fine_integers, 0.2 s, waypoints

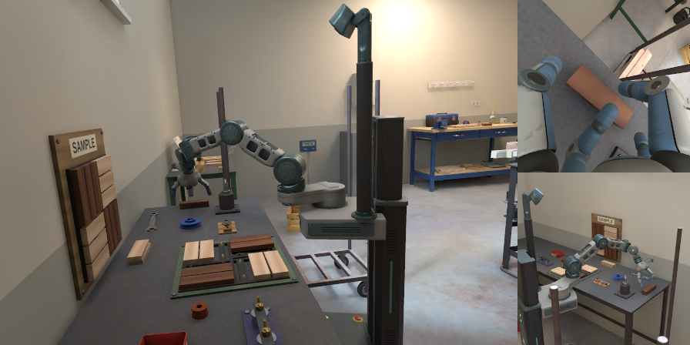R 717 -161 74, 17 -51 -84, -95 -32 0, 155, tips 0 -87 158, 41 0 158, 0 87 158, 13 0 136. Base. Camera 98 1352 467, 18 -97 -19, -98 -17 -6
71680,-16139,7388,22191,-15951,6527,15547,0,-8744,15797,4124,0,15761,0,8703,15796,1261,0,13587,0,0,0

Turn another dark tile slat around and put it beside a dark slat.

71805,-17918,6625,22214,-15908,6551,15576,0,-8738,15811,4093,0,15754,0,8741,15785,1273,0,13593,1,0,1
